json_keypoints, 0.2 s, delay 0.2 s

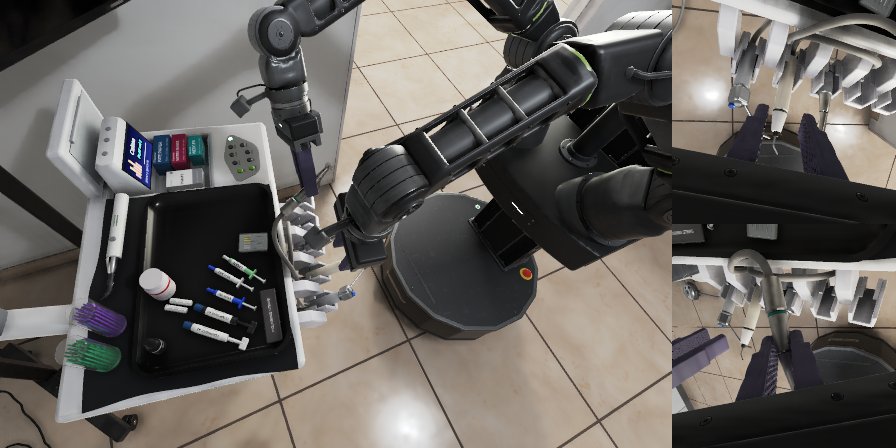R 622 -109 845, -5 48 -87, 3 -87 -49, 16. L 610 35 820, 3 -13 -99, -15 -98 13, 34. Camera 767 231 1364, -27 -41 -87, -91 40 10
{"right": {"points": [628.1, -167.3, 949.6, 621.7, -93.6, 853.4, 622.9, -124.9, 836.0]}, "left": {"points": [606.4, 51.4, 939.3, 606.4, 8.9, 823.8, 614.5, 61.8, 817.0]}}

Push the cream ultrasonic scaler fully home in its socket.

{"right": {"points": [618.6, -174.5, 940.2, 616.8, -97.9, 846.8, 610.0, -119.4, 833.1]}, "left": {"points": [606.4, 51.5, 939.1, 605.8, 9.1, 823.6, 613.4, 62.1, 816.7]}}
